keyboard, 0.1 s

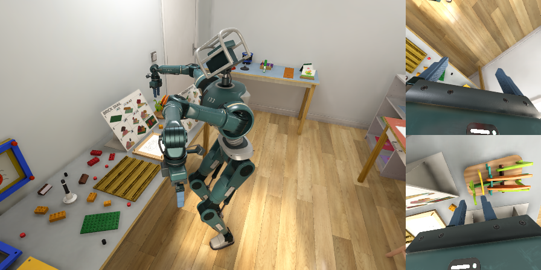R -344 743 1702, 0 100 0, 38 0 92, 34. L -69 569 538, 0 100 0, 27 0 -96, 110. Base. Camera 932, 2 55 84, 100 -3 0

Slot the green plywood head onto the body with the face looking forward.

esc
